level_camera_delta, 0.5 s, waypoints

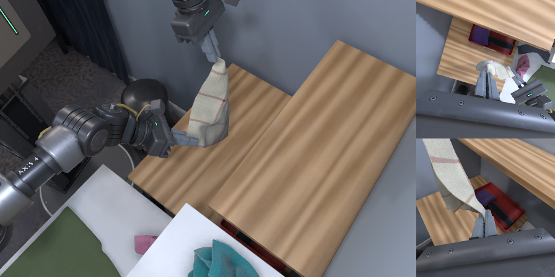R -58 730 383, 81 57 11, 33 -29 -90, 2. L -5 567 506, 28 94 -18, -53 0 -85, 3. Base. Camera 1842, -2 88 47, 100 3 0

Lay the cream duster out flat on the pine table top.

R497462456448482545501 L557577502499540490501 B500500500
